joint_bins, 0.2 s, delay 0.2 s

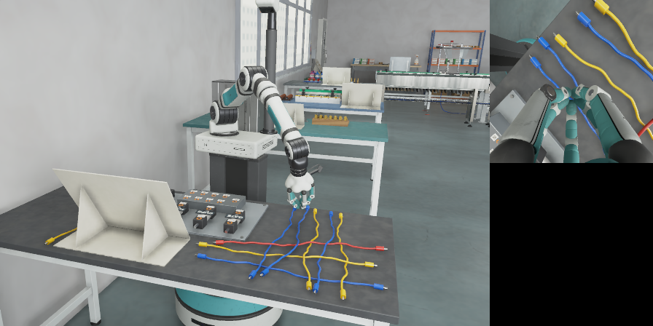R joints -51 52 74 16 67 41, 391 503 900, -33 -1 -94, 94 2 -33, 10, tips 0 -13 147, 11 -4 147, 7 11 147, -8 11 147, -12 -4 147. Torso joints 698. Base. Camera 1813 920 1499, -87 -40 -29, -42 91 1

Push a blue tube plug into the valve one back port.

127 134 128 129 122 127 13 128 128 128 128 128 128 128 128 128 128 128 128 128 128 128 128 128 128 128
